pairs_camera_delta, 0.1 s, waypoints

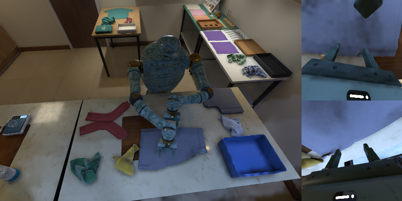R 100 353 865, -2 89 46, 99 8 -12, 69. L 143 191 976, -2 88 48, -99 -9 12, 71. Base. Camera 981, -1 -61 -79

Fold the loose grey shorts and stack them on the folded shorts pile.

R: position x=+26 y=+0 z=+3 rotation rx=-0.3 ry=-6.1 rz=-3.6 | L: position x=-14 y=+5 z=+6 rotation rx=-1.3 ry=-5.3 rz=-3.7 | base forward=-1 left=+0 turn_left=+0.0
